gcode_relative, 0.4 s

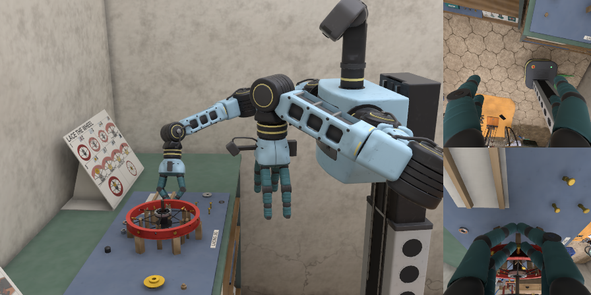R 560 -184 73, 6 39 -92, -99 14 -1, 0, tips 19 -7 131, 19 6 131, -19 13 132, -19 -8 132. L 331 340 293, 0 0 -100, 0 -100 0, 112, tips 19 66 131, 19 -66 131, -19 -66 131, -19 66 131. Base. Camera 496 1219 683, -7 -95 -30, -100 8 -2

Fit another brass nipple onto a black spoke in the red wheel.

T1 G91 G1 X1.0 Y3.7 Z0.8 A0.3 B-0.1 C0.5 S0.0
